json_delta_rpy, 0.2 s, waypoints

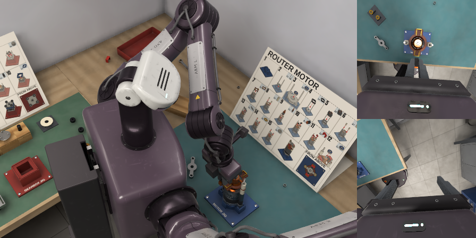R 368 -492 338, 0 0 -100, 0 -100 0, 110. L 284 -23 185, 16 4 -99, 27 -96 0, 10. Base. Camera -113 -636 1269, 25 61 -75, 92 -39 0

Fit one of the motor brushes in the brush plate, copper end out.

{"right": {"position": {"x": 0.0, "y": -0.2, "z": -0.1}}, "left": {"position": {"x": 8.0, "y": 2.4, "z": -3.5}, "grip": 0.00}, "base": {"forward": 0.0, "left": -0.1, "turn_left": 0.0}}
